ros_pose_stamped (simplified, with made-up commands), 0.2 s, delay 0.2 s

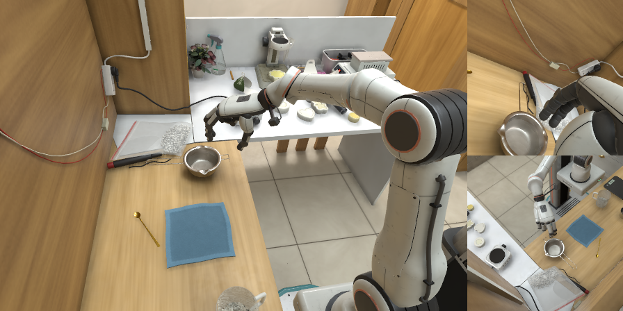R 302 -568 175, 16 -7 -98, 88 -44 17, 81, tips 22 16 177, 33 118 178, 9 118 178, -14 57 94, -30 55 85. Camera 433 153 809, -16 -70 -69, -98 17 5
pose: {position: {x: 0.3017, y: -0.5683, z: 0.1750}, orientation: {x: 0.846, y: 0.526, z: 0.051, w: 0.072}}
gripper: {position: 0.0811}
thumb: {thumb_x: 0.0216, thumb_y: 0.0157, thumb_z: 0.1767}
index: {index_x: 0.0335, index_y: 0.1185, index_z: 0.1781}
middle: {middle_x: 0.0086, middle_y: 0.1178, middle_z: 0.1780}
ring: {ring_x: -0.0142, ring_y: 0.0573, ring_z: 0.0942}
little: {little_x: -0.0304, little_y: 0.0553, little_z: 0.0848}

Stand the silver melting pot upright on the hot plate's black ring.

pose: {position: {x: 0.3139, y: -0.5704, z: 0.1622}, orientation: {x: 0.860, y: 0.498, z: 0.055, w: 0.091}}
gripper: {position: 0.0768}
thumb: {thumb_x: 0.0216, thumb_y: 0.0183, thumb_z: 0.1767}
index: {index_x: 0.0334, index_y: 0.1147, index_z: 0.1780}
middle: {middle_x: 0.0086, middle_y: 0.1146, middle_z: 0.1780}
ring: {ring_x: -0.0142, ring_y: 0.0573, ring_z: 0.0932}
little: {little_x: -0.0294, little_y: 0.0553, little_z: 0.0836}
